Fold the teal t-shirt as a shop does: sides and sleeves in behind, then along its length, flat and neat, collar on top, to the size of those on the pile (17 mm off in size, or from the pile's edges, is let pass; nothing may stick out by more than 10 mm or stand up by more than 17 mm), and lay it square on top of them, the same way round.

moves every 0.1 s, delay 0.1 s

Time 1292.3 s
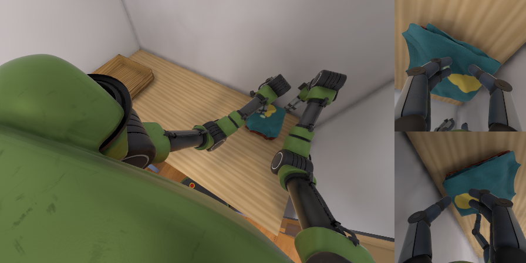C563 R629648364488599507430496428031t500475645i512524647m488523647e586626276 L595661371509599496521502598030t500524645i512477647m488477646e516631310

L504511506
L501514502
L500514500
L499510499
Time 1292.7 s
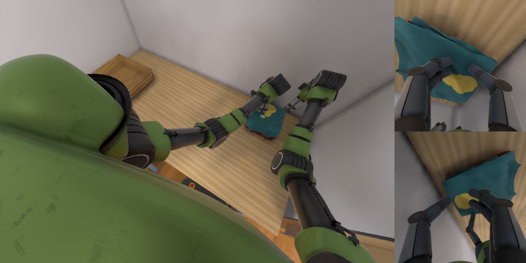C563 R629648364488599507430496428031t500475645i512524647m488523647e586626276 L597664373509599496521502598030t500524645i512477647m488477646e518629312

L499506499
L498503499
L498501500
L497500500
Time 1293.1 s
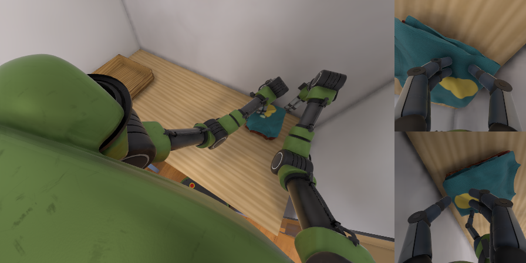C563 R629648364488599507430496428031t500475645i512524647m488523647e586626276 L597667373509599496521502598030t500524645i512477647m488477646e517629312

L496499501
L495499501
L496499501
L496499501
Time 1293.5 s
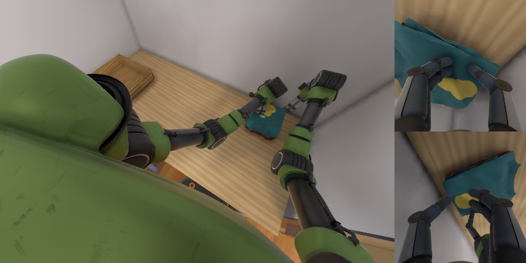C563 R629648364488599507430496428031t500475645i512524647m488523647e586626276 L596668374509599496521502598030t500524645i512477647m488477646e516630312

hold
hold
hold
L499497500
L499495500
